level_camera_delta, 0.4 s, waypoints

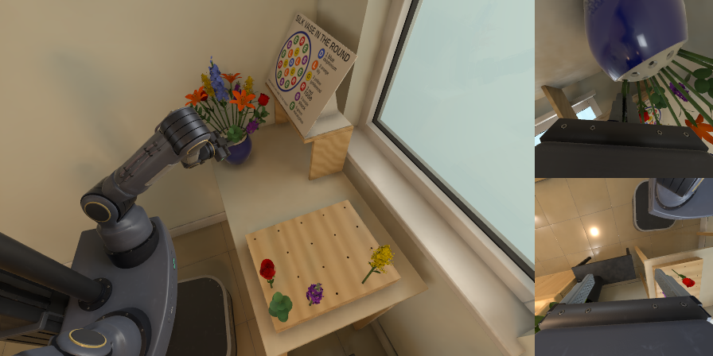R -156 398 -113, 0 100 0, -20 0 98, 110. L -172 696 780, 66 30 69, -48 -54 69, 5. Base. Camera 806, -4 77 63, 100 6 0

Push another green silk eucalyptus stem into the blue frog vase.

R500500500 L500502501500500500516 B500500500
